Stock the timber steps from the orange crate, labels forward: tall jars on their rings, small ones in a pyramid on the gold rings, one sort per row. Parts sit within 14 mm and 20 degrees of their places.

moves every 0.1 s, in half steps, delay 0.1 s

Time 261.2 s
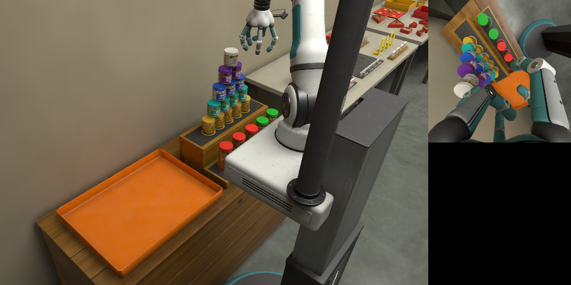C537 R545642597500600500438500421062t500528600i543486647m526536647r473536646l457486647e559546501

hold
hold
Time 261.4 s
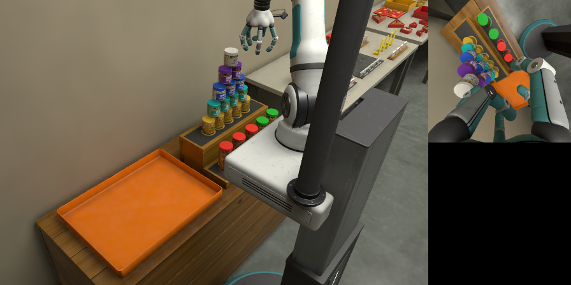C537 R545642597500600500438500421062t500528600i543486647m526536647r473536646l457486647e559546501

done
